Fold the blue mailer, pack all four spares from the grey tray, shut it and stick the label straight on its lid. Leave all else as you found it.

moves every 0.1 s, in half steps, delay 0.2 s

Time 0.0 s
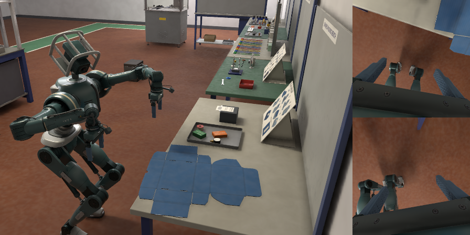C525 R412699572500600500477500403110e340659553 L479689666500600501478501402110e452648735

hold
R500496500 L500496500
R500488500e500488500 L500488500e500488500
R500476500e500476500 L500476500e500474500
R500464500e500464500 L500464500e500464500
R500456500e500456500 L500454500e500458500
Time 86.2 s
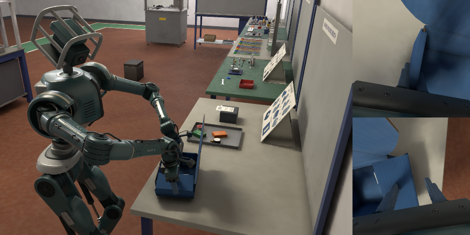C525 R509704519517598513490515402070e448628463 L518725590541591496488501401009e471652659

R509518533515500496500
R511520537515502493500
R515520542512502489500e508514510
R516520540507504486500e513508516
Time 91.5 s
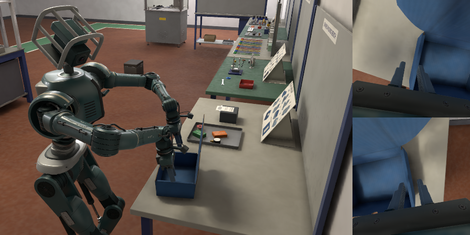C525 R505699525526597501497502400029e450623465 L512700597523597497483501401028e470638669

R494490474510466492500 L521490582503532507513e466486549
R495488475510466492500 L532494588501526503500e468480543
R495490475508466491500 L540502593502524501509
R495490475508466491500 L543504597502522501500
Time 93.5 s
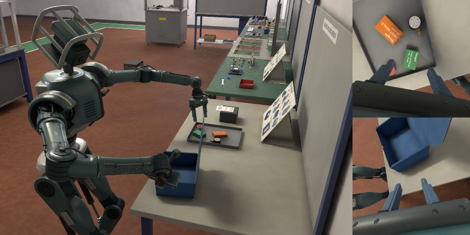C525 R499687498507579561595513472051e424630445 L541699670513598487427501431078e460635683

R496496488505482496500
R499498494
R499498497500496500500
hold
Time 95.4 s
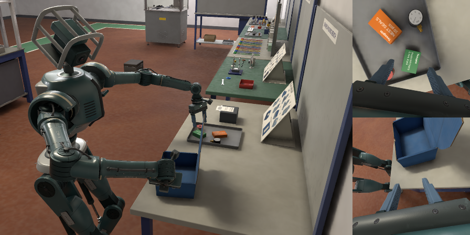C525 R498685494498576565599510490051e426631446 L541713669513598487427501431078e460641680

L500548500
L500532500
L500516500
hold
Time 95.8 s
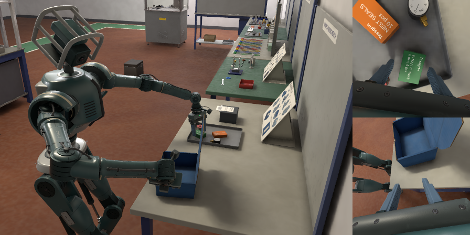C525 R498685494498576565599510490051e426631446 L541724669513598487427501431078e462647677

hold
L499500502500500500460
L499500502500500500460
L500500500500500500460
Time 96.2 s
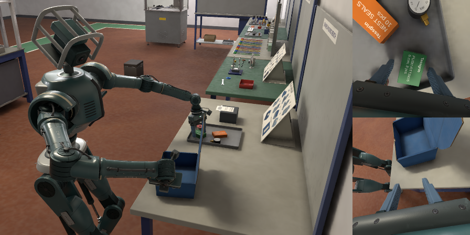C525 R498685494498576565599510490051e426631446 L541725670513598487427501431072e462647677

L500500500500500500460e504492501
L500500500500500500460
L500500500500500500490
L500498500500500500490
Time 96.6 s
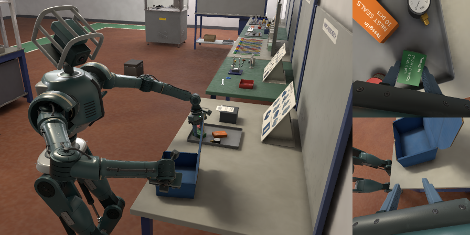C525 R498685494498576565599510490051e426631446 L541725670513598488427501431047e462646677

L500488500500500500490
L500474500
L500456500
L500442500
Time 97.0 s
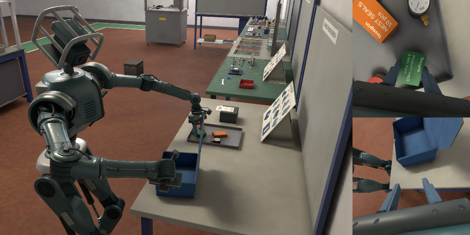C525 R498685494498576565599510490051e426631446 L541722670513598488427501431047e462645678

L500442500
L498452499
L498472499
L500490500
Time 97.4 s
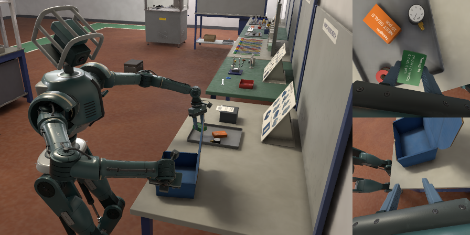C525 R498685494498576565599510490051e426631446 L541711670514598488427501431047e460640681

hold
hold
L495486489
L489470478
L478456458500498500500
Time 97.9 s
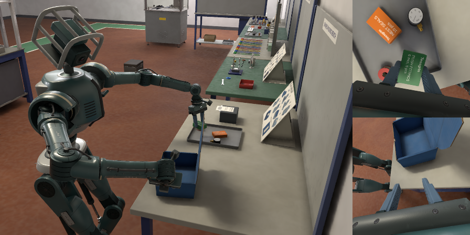C525 R498685494498576565599510490051e426631446 L541709669513598487427501431047e460639682

L469452440500492500500
L463464424500486500500e489480516
L459480411499482502500e494486508
L458490406499480502500e499492502
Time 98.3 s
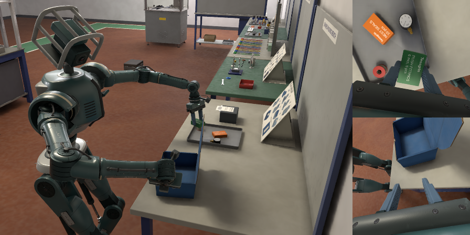C525 R498685494498576565599510490051e426631446 L535701659514598489430502428047e456635687

L459494404499478502500
L459494404497478501500
L456496405497478501500
L456494405499478502500
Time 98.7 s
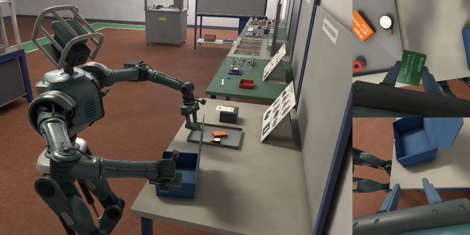C525 R498685494498576565599510490051e426631446 L527698639516598491442501418047e457634686

L459494404499478502500
L465494403500478500500e538498458
L472496403500476500500
L486498401499476502500
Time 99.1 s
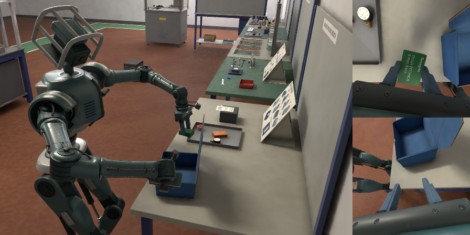C525 R498685494498576565599510490051e426631446 L518697618517598493456501410047e463635679

L500502398497476501500
L510506398497476501500
L511506399499476502500
L512512404500478500500
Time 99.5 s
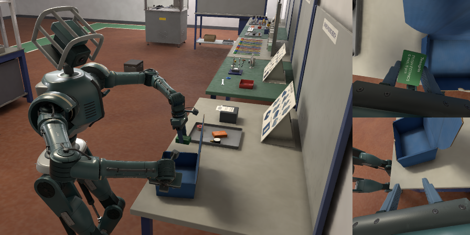C525 R498685494498576565599510490051e425631446 L516697597518598496473501404047e473637663

L513524410498480499500e526512409
L511550430498486499500e514522427
L509574455e504536445
L506590477500498500500e495542468
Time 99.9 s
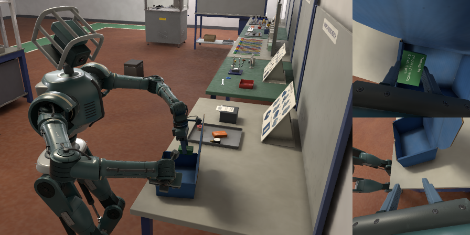C525 R498685494498576565599510490051e426631446 L519701577518598498488500401047e479640645

L506586492
L504570501
L501550503
L501532503
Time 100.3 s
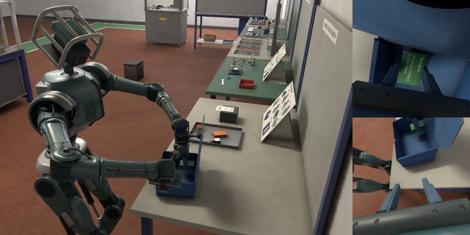C525 R498685494498576565599510490051e426631446 L520719572518598499490500400047e478649638

L500520500501500498516
hold
L500506500
hold
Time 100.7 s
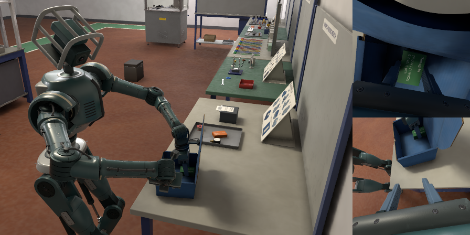C525 R498685494498576565599510490051e426631446 L520725572519598499490501400055e477652637

hold
hold
R496500509500496500500 L499484502
R493500522500490500500 L496466502
R488500535500484500500 L493444500
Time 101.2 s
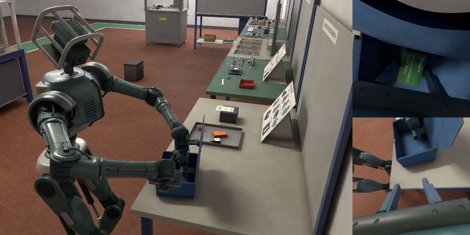C525 R498685494498576565599510491051e426631446 L520726572519598499490501400063e477651638

R485500543500480500500 L490428500e509464516
R487500540500482500500 L487418501e509456518
R491498528500486500500 L487420501e506458519
R495498514 L490438500
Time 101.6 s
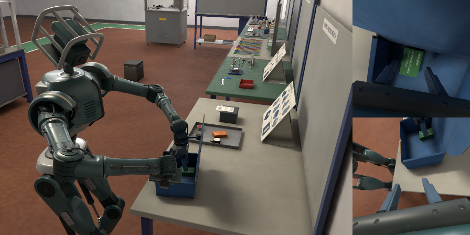C525 R495685502490576565599510503051e429631448 L519713572519598499490501400063e479644641

R498500506 L493458503499500502500
L492478519
L494490540
L493492570
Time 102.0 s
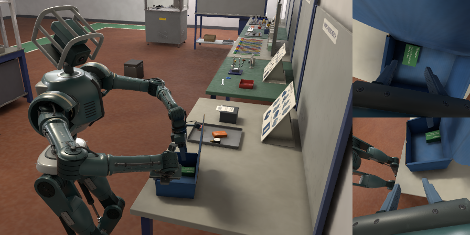C525 R494685505488576564599510507051e430631449 L516701573519598498490500400063e479640645

L490490593
L488490606e467488591
L491490608e461484589
L504490604e458486578
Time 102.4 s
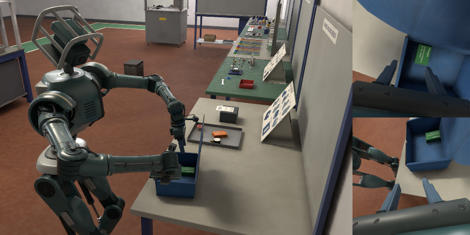C525 R494685505488576564599510507051e430631449 L514699589519598498490500400063e474638662

L521492597e463490562
L545496594e471488546
L563498589
L567498587501498498500
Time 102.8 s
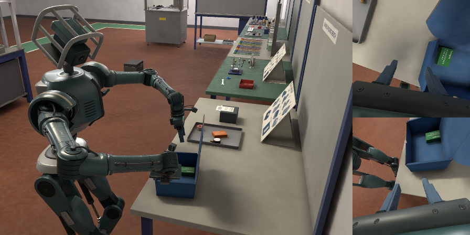C525 R494685505488576564599510507051e430631449 L517697611518598498490500400063e466635676

L560498590501494498506
L542502594500488500500
L527502601500482500500
L517504606501478498500
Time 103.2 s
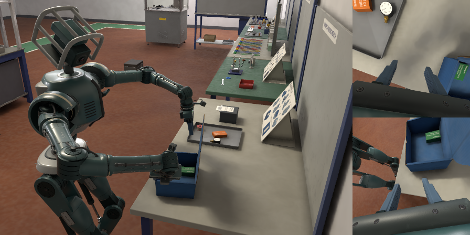C525 R494685505488576564599510507051e430632448 L530696630518598499493500400069e462635680

L510504609501476498507e467490533
L507504609500474500500
L509502611500474500500
L510504609500474500500
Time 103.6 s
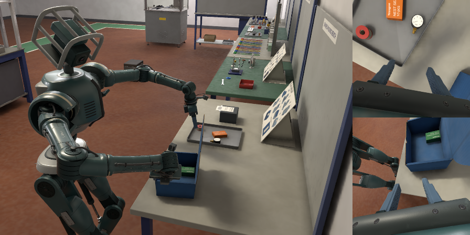C525 R494685505488576564599510507051e430631449 L533697653519598502510500400076e456634687

L510504609500474500507
L510504606500476500500
L508504602500478500500
L506504579501482498500
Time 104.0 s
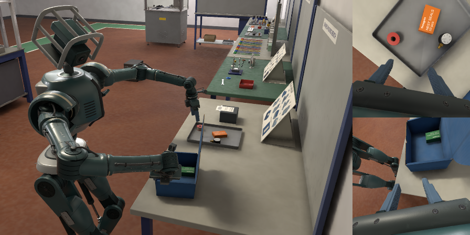C525 R494685505488576564599510507051e430631449 L535698676517598505529500404083e452634690

L505502552501486498500
L504500527
hold
L500500500
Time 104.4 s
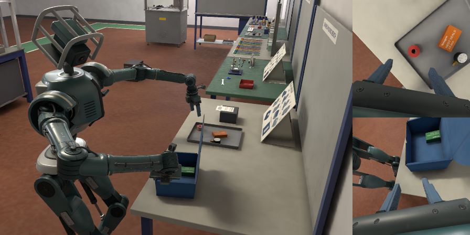C525 R494685505488576564599510507051e430631449 L536699692517598507540500408083e452635690

hold
B501501499
B507505489
B517512472
B528519456
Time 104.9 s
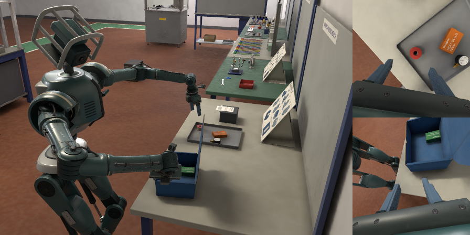C525 R494685505488576564599510507051e430631449 L537698692517598507540500408083e454635690

B533522449
B530520453
B520514467
B508506486
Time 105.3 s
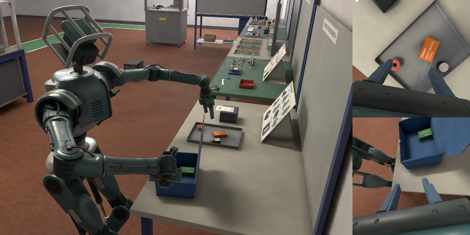C525 R498685497496576565599510494051e426631450 L564699677518598505527500404083e483635686

hold
hold
hold
hold
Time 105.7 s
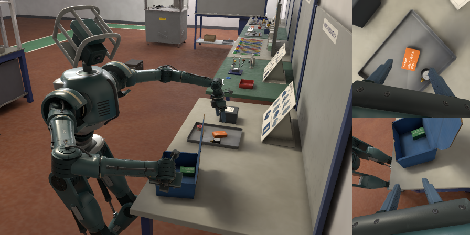C525 R498685495499576565599510490051e425631451 L571699672518598504524500403083e488635685

hold
hold
L501518498
L502538497500502500500
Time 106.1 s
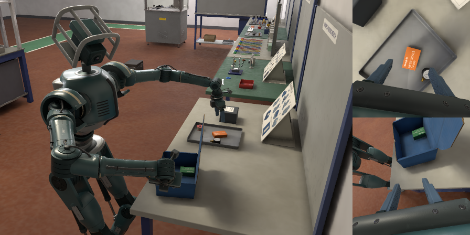C525 R498685495499576565599510490051e425631451 L571699672518598504524500403083e488635685

L503562495499504502500
L505572496499504502500
L505570496501504503500
L504560498
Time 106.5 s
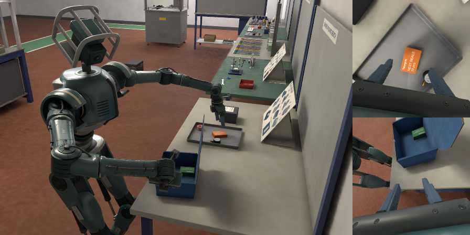C525 R498685495499576565599510490051e425631451 L572710671517598503522500402083e490640681

L501550498
L500542500
L500534500
L500524500
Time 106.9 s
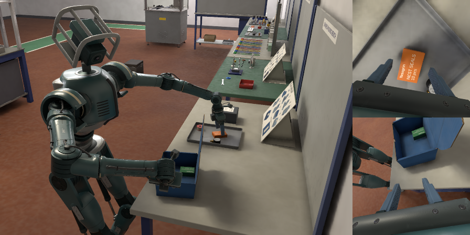C525 R498685495499576565599510490051e425631451 L572722671517599504521500402083e492645677

L500512500
hold
hold
L500500500500500500460
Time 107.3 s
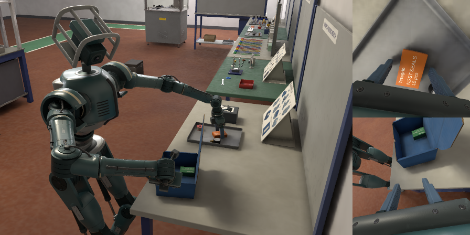C525 R498685495499576565599510490051e425631451 L572725671517599504521500402083e492646676

L500500500500500500460
L500500500500500500460
L500500500500500500460
L500500500500500500460
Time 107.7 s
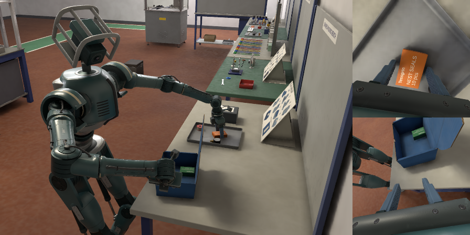C525 R498685495499576565599510490051e425631451 L572725671517599504520500402060e492646676

L500500500500500500460
L500498500500500500490
L500488500500500500490
L500474500500500500490
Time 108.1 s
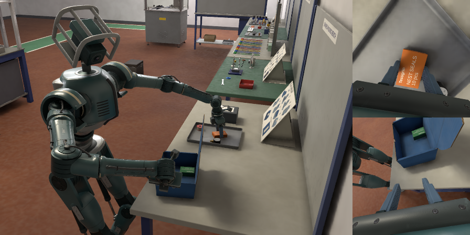C525 R498685495499576565599510490051e425631451 L572725671517599504520500402050e492646676

L500456500
L500442500e494468520
L499442502
L499452502
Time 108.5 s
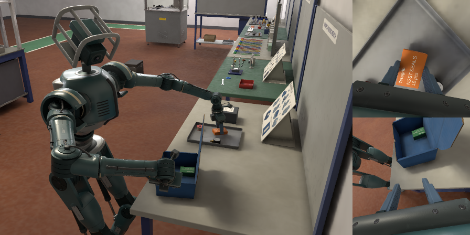C525 R498685495499576565599510490051e425631451 L572717671517598504520500402050e491642679

L500474500
hold
hold
hold
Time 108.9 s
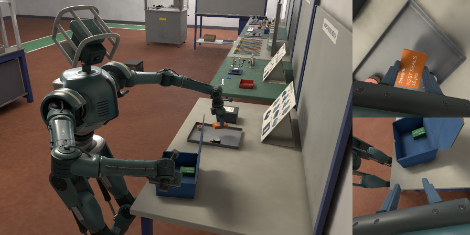C525 R498685495499576565599510490051e425631451 L572710671517599504521500402050e490639681

hold
hold
L498500499
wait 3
L491486492
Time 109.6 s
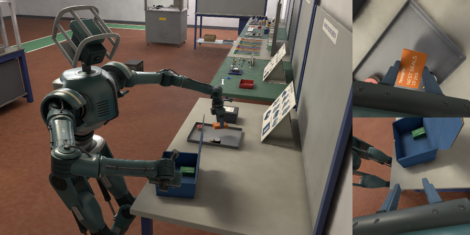C525 R498685495499576565599510490051e425631451 L572710671517599504521500402050e490639681

L482470480
L466454465500502500500
L450452449500504500500
L438464435500504500500
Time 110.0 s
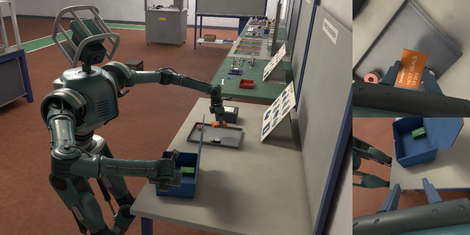C525 R498685495499576565599510490051e425631451 L568705667517598504520500402050e487637685

L430482425499506502500
L428492421499508502500
L425494419499508502500e485492514
L425496422500506500500e493494507
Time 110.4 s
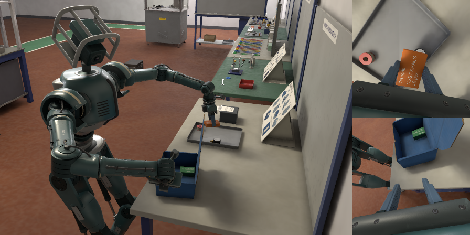C525 R498685495499576565599510490051e425631451 L554699652518598503516500401050e482635691

L425496419500508500500e499496502
L425496419499508502500
L426494420499508502500
L425496419499508502500
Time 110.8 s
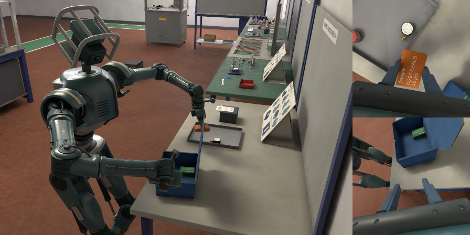C525 R498685495499576565599510490051e425632451 L538698635518598502511500401050e481634692

L425496419501508503500
L431496421502508501500
L436496417500508500500
L452498411499508502500e546510444
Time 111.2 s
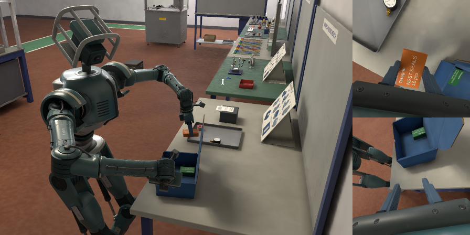C525 R498685495499576565599510490051e425631451 L522697617518598501505500400050e486636687

L472500406499508502500e553510427
L491502397500508500500e556514412
L501504392500510500500e551516404
L507504391500510500500e545514400
